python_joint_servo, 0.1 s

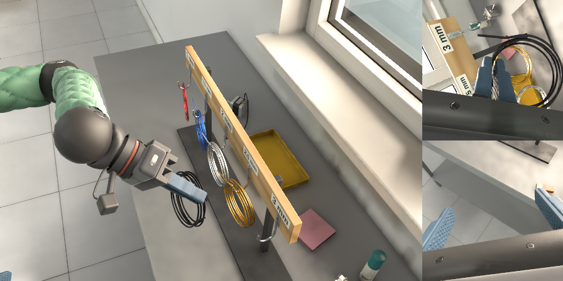R joints 47 32 -12 130 -110 99 -2, 670 -176 221, 52 59 -62, 82 -54 17, 110. L joints 80 25 -62 102 -141 82 -60, 912 -25 222, 79 -20 -57, -43 49 -76, 5. Torso joints 463. Base. Camera 906 -415 755, 6 70 -72, 100 -8 0
right.servo_j([0.823, 0.567, -0.205, 2.277, -1.919, 1.727, -0.036])
right.gripper.move(0.110)
left.servo_j([1.389, 0.434, -1.074, 1.772, -2.456, 1.429, -1.050])
left.gripper.move(0.005)
torso.move(0.463)
base.move(0.000, 0.000, 0.000)

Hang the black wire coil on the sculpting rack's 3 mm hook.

left.servo_j([1.433, 0.350, -1.136, 1.660, -2.468, 1.345, -1.189])
left.gripper.move(0.004)
